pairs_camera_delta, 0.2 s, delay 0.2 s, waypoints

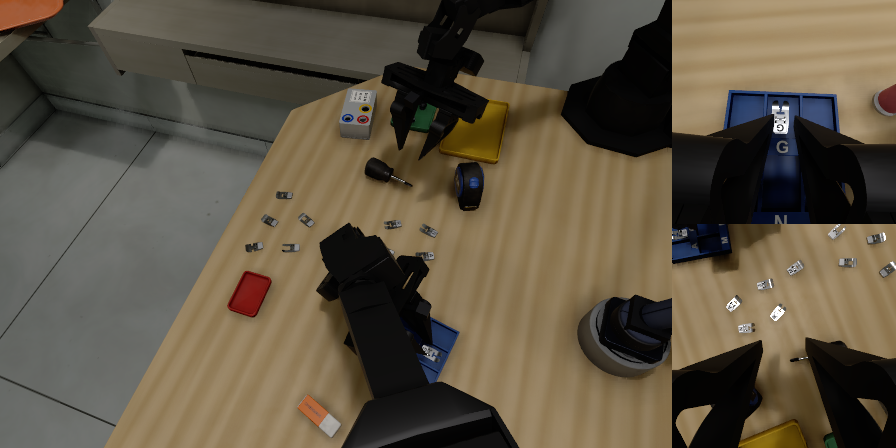R 119 -118 671, -18 76 62, -78 -50 38, 34. L 120 169 613, 55 70 47, -55 72 -43, 16. Camera 645, -7 -54 -84

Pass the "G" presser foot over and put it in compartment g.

R: position x=+0 y=+0 z=-1 rotation rx=+0.0 ry=+0.3 rz=+0.6 grip=-1 | L: position x=-24 y=-23 z=-55 rotation rx=+0.4 ry=-0.1 rz=-0.4
